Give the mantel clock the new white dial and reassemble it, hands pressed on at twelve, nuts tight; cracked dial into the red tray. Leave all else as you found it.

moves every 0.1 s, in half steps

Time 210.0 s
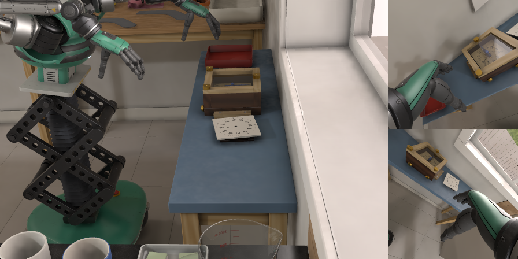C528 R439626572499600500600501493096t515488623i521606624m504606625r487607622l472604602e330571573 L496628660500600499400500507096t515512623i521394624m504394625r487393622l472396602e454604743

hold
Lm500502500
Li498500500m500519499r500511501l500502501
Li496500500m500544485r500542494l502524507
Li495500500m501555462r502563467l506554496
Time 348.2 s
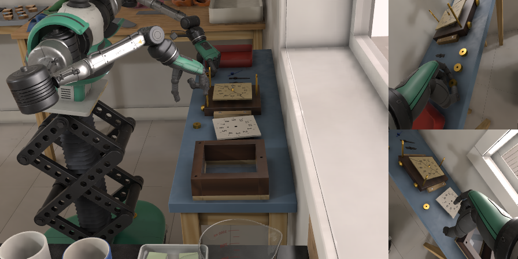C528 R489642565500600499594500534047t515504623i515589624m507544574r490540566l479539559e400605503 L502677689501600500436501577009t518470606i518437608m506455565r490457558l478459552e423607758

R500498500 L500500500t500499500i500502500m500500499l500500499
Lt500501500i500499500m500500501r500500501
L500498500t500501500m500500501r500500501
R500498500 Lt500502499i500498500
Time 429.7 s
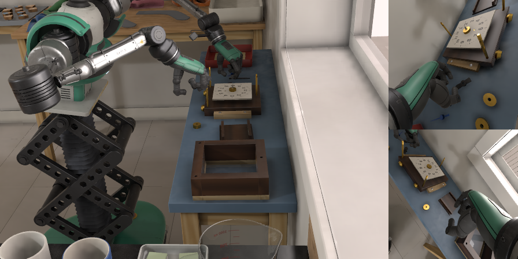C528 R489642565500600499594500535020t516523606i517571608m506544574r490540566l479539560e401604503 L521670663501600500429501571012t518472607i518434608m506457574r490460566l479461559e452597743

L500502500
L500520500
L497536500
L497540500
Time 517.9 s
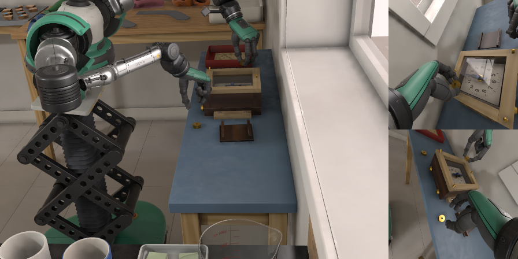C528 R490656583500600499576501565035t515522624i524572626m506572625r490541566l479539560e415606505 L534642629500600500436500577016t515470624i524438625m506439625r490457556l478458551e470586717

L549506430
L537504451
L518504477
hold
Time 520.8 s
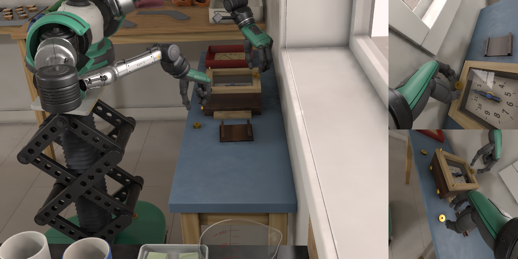C528 R490658583500600499576501565035t515522624i524572626m506572625r490541566l479539560e414606505 L541643619501600500436501577034t515478624i523429625m505429625r490458559l478459553e475589706

R498548501 L448472554l500501503e470470567
R498536501 L431486573r500500503l500500503
R498514501 L425496581r500500502l500500502
L422500584r500500502
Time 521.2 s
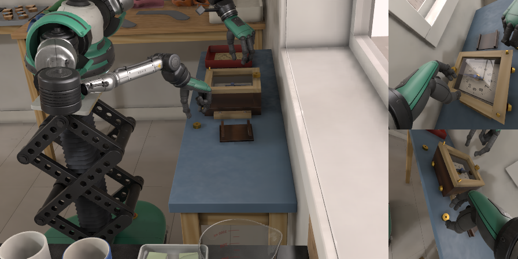C528 R490664583499600499576501565035t515522624i524572626m506572625r490541566l479539560e415607505 L527640635501600500436501577036t515479624i523428625m506428625r490459564l478460558e467585723

L420500582
L420500582r500500502l500500501
L420504582e422518581
L422516578e418524574
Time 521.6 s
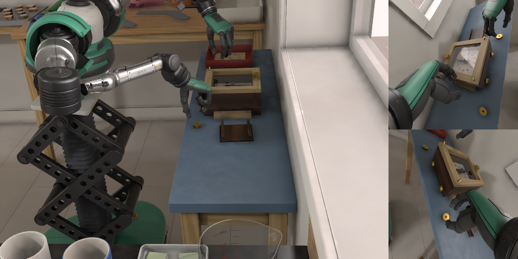C528 R490664583500600499576501565035t515522624i524572626m506572625r490541566l479539560e415607505 L510640652502600499436502577036t515479624i523428625m506428625r490459566l478460559e452588741

L430534572l501501501
L447568555
L466590537
L480590522
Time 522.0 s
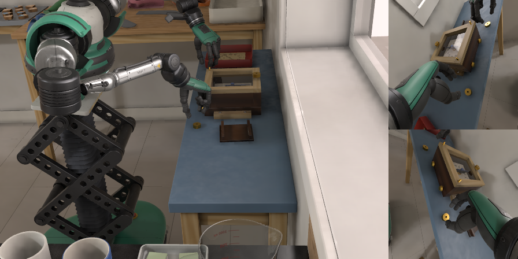C528 R490664583500600499576501565035t515522624i524572626m506572625r490541566l479539560e415607505 L500655662501600500436501577036t515479624i523428625m506428625r490459566l479461560e439596751

L486572514
L491542508
hold
hold
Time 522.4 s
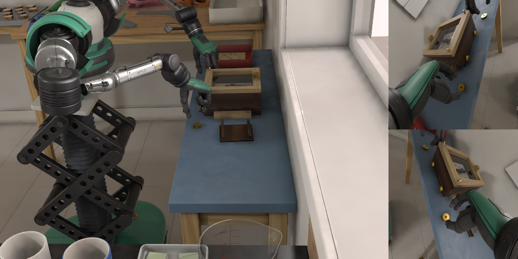C528 R490664583500600499576501565035t515522624i524572626m506572625r490541566l479539560e415607505 L499663664501600500436501577036t515479624i523428625m506428625r490459566l479461560e438600752

hold
hold
L500500500
hold
L502500499
hold
L500500500
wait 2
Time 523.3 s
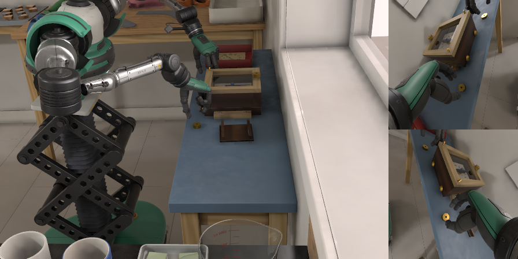C528 R490664583500600499576501565035t515522624i524572626m506572625r490541566l479539560e415607505 L499663664501600500436501577036t515479624i523428625m506428625r490459566l479461560e438600752

R502522499 L498524501
R503546497 L500548503e509504495
R502550499500502500500 L500550503
R502536499 L501536502
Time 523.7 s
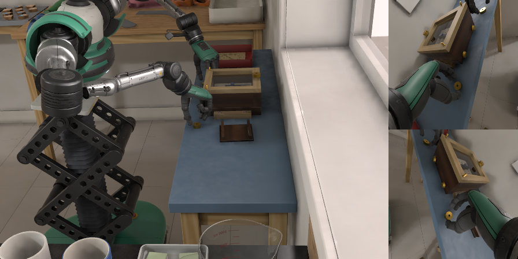C528 R490671583500600499576501565035t515522624i524572626m506572625r490541566l479539560e416609505 L499670664501600500436501577036t515479624i523428625m506428625r490459566l479461560e439600752

R499520498 L498520501
hold
hold
Lt501500500
Rt500503500i500496500m500498500 Lt501497500i501503500m500502500
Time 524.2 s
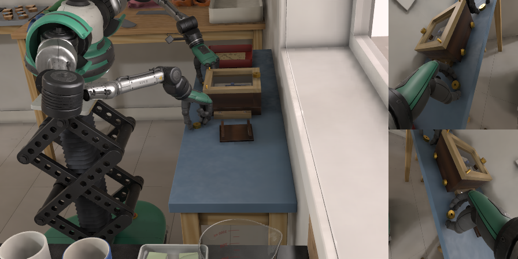C528 R490674582500600499576501565035t515522624i524572626m506572625r490541566l479539560e416610505 L499672664501600500436501577036t514479624i523428625m506428625r490459566l479461560e440601751

R500500500t500505500i500494500m500495500 L500502500t501495500i500505500m500505500
R500502500i500494500 L500504500i500505500
Rt500504500i500494500m500495500 Lt500495500i500505500m500505500
Rt500504500i500494500m500495500 Lt500494500i500505500m500505500
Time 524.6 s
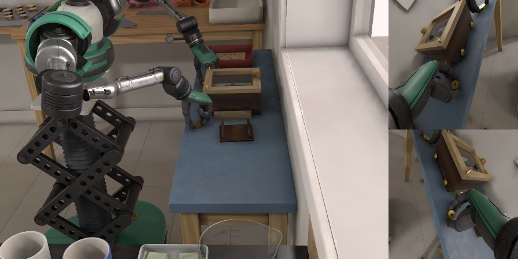C528 R490674582500600499576500565024t515527624i524565626m506566625r490541566l479539560e416610505 L499672664501600500436500577028t514477625i524434625m506434625r490459566l479461560e440601751

Rt500504500i500494500m500495500 Li500505500m500505500
Rt500504500i500493499m500495500 Lt501493500i500505500m500505500
Rt500499500i500493499m501500500 Lt501492499i500505500m500505500
Rt500503499i499498499m500499499 Lt501491499i500506500m500505500
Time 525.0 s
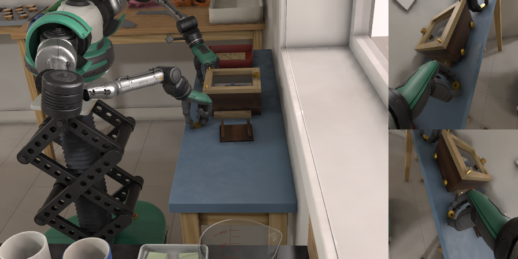C528 R490674582500600499576501565019t515528625i525559626m506563625r490541566l479539560e416610505 L499672664501600500436500577020t515475625i524440626m506440625r490459566l479461560e440601751

Rt500509498i499497499m500496499r500500498l500500498 Lt501491499i500506500m500505500
Rt501515496i498495498m500494498r500500497l501500497 Lt501493498i500502499m500501499
Rt501516496i499493498m500494498 Lt501488497i499503498m500503498r500500498l500500498
Ri499492498m500493497r500500497l501501497 Lt502482495i498505497m499505497r500500497
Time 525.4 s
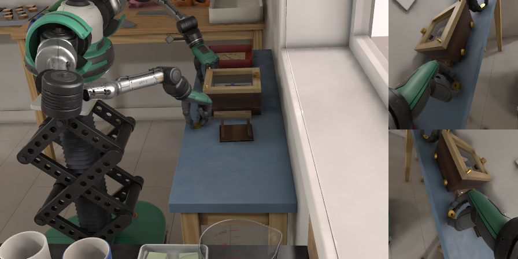C528 R490674582500600499576501565016t515530624i524560626m506563625r490540563l479539557e416610505 L499672664501600500436500577018t515474625i524441625m507441625r490459565l479461559e440601751

Rr500500497 Lt502482495i498506498m499506497l501500497
R501498502l500500498 L500502500i499507498m499507497r500500497
R500486500r500500497l500500498 L500488500m500507497r500500497l501499497
R501470502 L502470499r500500497
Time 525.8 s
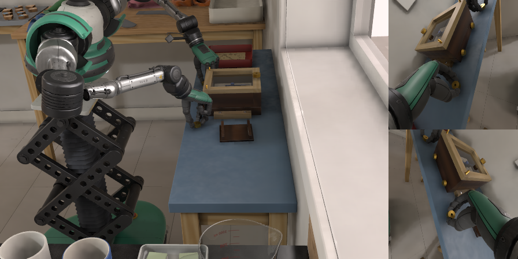C528 R490672582500600499576501565016t515530624i525559626m507562625r490540560l479540554e416610505 L499671664501600500436500577016t515472624i524440626m506441625r490460562l479460555e439601752

R503452503r500501497l500501498 L502452496i498509497r500500497l500500498
R502440506 L500442494t501485496r500500497l500500498
R503424510e510474502 L501424489
R507410515t502515495m499493497r499501498l500501498e515472503 L503408485r500499497l500499498e505468496
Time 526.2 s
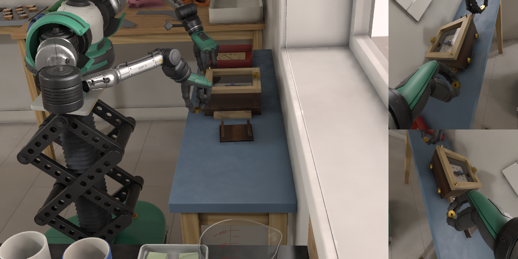C528 R491658584500600499576501564016t515530624i525559626m507562625r490541558l479541552e416606505 L499657662501600500436501577016t514472624i524441626m506441625r490460559l479460553e438599752

R511404522 L504404476e511464491
R514410532 L506410466e523462481
R524444553 L511444441r499499499l500499499
R535480573 L517478421
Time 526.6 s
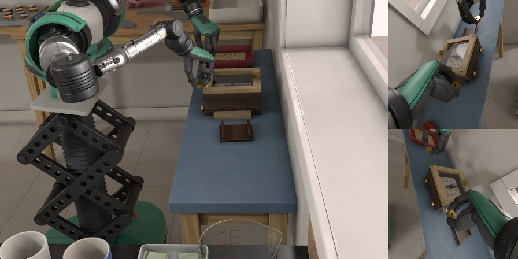C528 R495643593500600499576501565016t515530624i525559626m506562625r490542556l478541551e424601508 L501642653501600500436500577016t514472624i524441626m506441625r490458557l479459551e444591748

R536502574 L519502419
R529508559 L514508436r500499499
R513506534 L506506466
R502500512 L498500488
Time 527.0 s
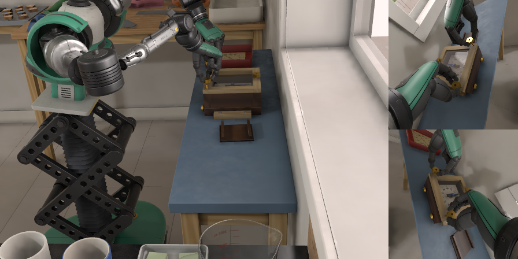C528 R500645603499600499576501564016t515530624i525559626m506562625r490542556l478541551e438601515 L504643642500600500436500577016t514472624i524441626m506441625r490458556l478459551e454587739

hold
hold
hold
R500500500
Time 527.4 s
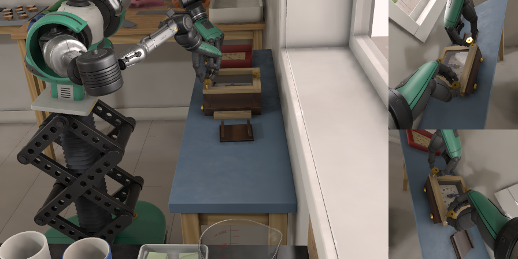C528 R500644603500600499576501564016t515530624i525559626m506562625r490542556l478541551e437601515 L503643642501600500436501577016t514472624i524441626m506441625r490457556l478459551e454587739

hold
R499500498
hold
hold
hold
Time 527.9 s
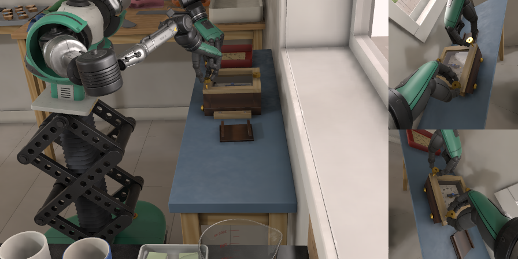C528 R500645603500600499576501564016t515530624i525559626m506562625r490542556l478541551e437601515 L503643642501600500436501577016t514472624i524441626m506441625r490457556l478459551e454587739

R498504501 L501506502
R498508501 L501510502
R497510500 L501510502
R497510500 L502508499
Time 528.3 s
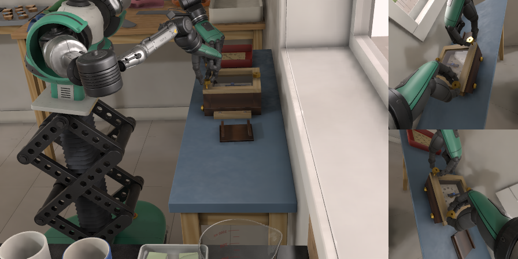C528 R500646603500600499576501564016t515530624i525559626m506562625r490542556l478541551e437602515 L504645642501600500436501577016t514472624i524441626m506441625r490457556l478459551e455587739

R500508500 L500506500
R500506500t502514496i498492497r500501500 L500506500e502496496
R500506500 L500506500e502496496
R500506500 L500506500e500498500
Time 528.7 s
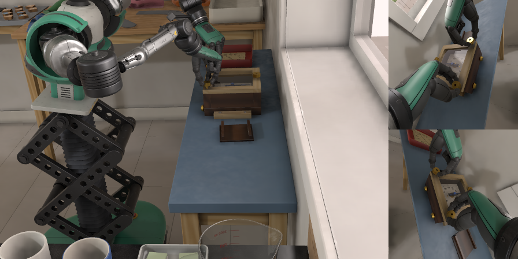C528 R500648603500600499576501564016t516530624i525559626m506562625r490543556l478541551e437602515 L504647642501600500436500577016t514472624i524441626m506441625r490457556l478459551e455587738

R500508500 L498508501
R500506500 L500506500
hold
hold
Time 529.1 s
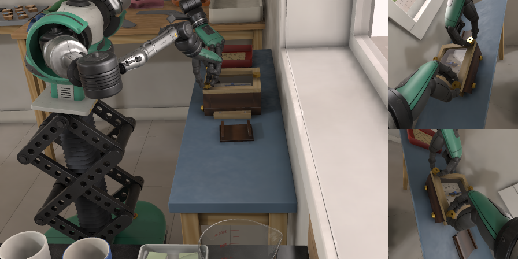C528 R500649603500600499576501564016t516530624i525559626m506562625r490543556l478541551e437603514 L504648642501600500436501577016t514472624i524441626m506441625r490457556l478459551e455588738

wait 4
L498496501
hold
Li498510496
hold
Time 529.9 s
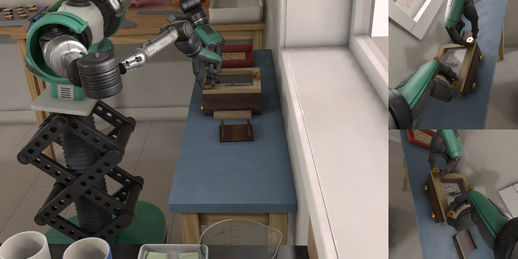C528 R500649603500600499576501564016t516530624i525559626m506562625r490543556l478541551e437603514 L504648642501600500436501577016t514472624i524441626m506441625r490457556l478459551e455588738

Rt500510498i498494498m500495498 Lt501489498i498508498m500505498
Rt500504499i499498499m500498499 L500498500t501496499i499502499m500502499
R500498500t500499500i500501500m500501500 L500498500t500501500i500499500m500499500
Ri500501500 Lt500501500i500498500
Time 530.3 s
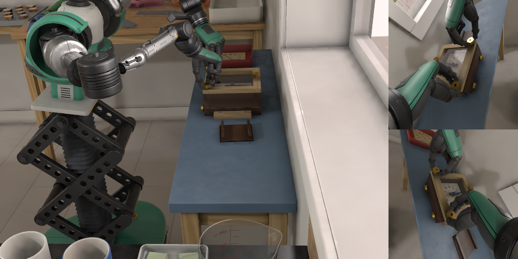C528 R500649603500600499576501564018t516529624i524560626m506563625r490543556l478541551e437603514 L504647642501600500436501577018t514473625i524440625m506440625r490457556l478459551e455587738

R500494500t500499500i500502500m500502500 L498496501t500501500i500498500m500498500
R500484500t500498500i500502500m500503500 L498484501t500502500i500498500m500497500
R500470500t500495500i500507500m500506500r500499501l500499501 L497470500t500505500i500493500m500492500r500501501l500501501
R500460500t500493500i500511500m500507500r500499504l501498503 L497460500t500507500i500489500m500489500r500503503l501502503
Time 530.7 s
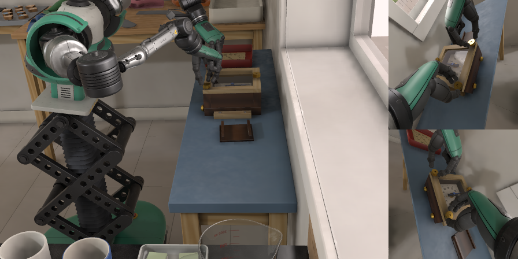C528 R500646603500600499576501564024t516526624i524563626m506567625r490542556l478541551e437602515 L503644642501600500436501577024t514476625i524436626m506436625r490458556l478459551e454587739

R500458500t500495500l501498505 L498460501t501504500i500491500r500502506l500502505
R500472500r500499507 L500472500t501501500i500496500
Lr500500503l500500502
Rt499500500i499500500r500499505l500500502 Lt500499500r500500502l501500502
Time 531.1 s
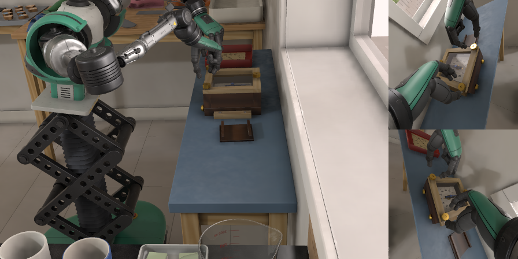C528 R500640603500600499576501564036t516521624i524573626m506572625r490541563l479539556e438600515 L503639642501600500436501577037t515479625i524428626m506427625r490460562l478461556e454585739

Rr500500502 Lr500500502
Rl500500502 Lr500500502
Rr500500501 Lr500500502l500500502
Rl501500502 Lr500500502
L499502498r500500502l500500502
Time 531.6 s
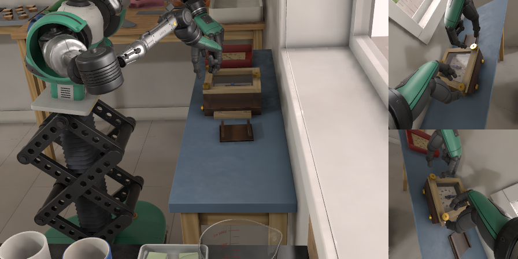C528 R500640603500600499576501564036t515521624i523572626m506572625r490540566l479539559e438600515 L503639642501600500436501577036t515479625i524428626m506427625r490460565l478461559e454585739

hold
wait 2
Lt500501500i499498500m500501500
Lt500508501i498490501m499508496
Lt500520501i495478501m499522479
